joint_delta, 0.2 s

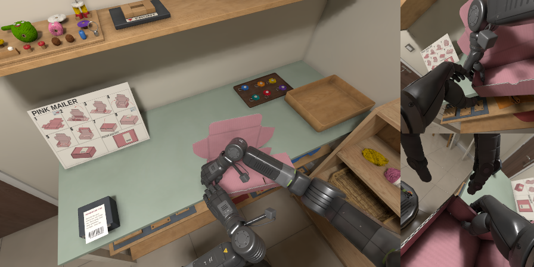R joints 48 10 -52 70 70 -75 -56, 471 25 845, 0 -2 -100, -9 100 -2, 4, tips 16 36 124, 22 56 125, 4 55 125, -13 52 122, -28 52 109. L joints 24 15 -68 124 -32 -103 77, 380 23 924, 41 -4 -91, -88 -30 -38, 60, tips 15 -10 125, 21 -84 125, 4 -85 125, -12 -85 122, -28 -87 109. Torso joints 354. Base. Camera 169 130 1640, 58 -13 -80, -28 -96 -4

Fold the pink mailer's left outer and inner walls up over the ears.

R500500500500500499500496t498516494i499490496m500498499r500499500l500501500 L500500500500500500500501t500500500i500501500m500501500r500500500 B500500500
